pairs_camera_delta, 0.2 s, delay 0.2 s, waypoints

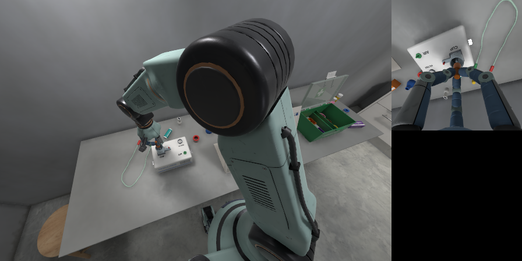R -187 54 617, 2 55 84, -85 -43 30, 8, tips 0 -11 146, 11 6 146, -10 6 146. Base. Camera 730, 0 -57 -82

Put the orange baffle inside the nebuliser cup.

position x=+0 y=+3 z=+5 rotation rx=+0.0 ry=-0.1 rz=+0.0 grip=-8 thumb thumb_x=+1 thumb_y=+5 thumb_z=-2 index index_x=-7 index_y=-4 index_z=-4 middle middle_x=+7 middle_y=-4 middle_z=-4 | base forward=+0 left=+0 turn_left=+0.0
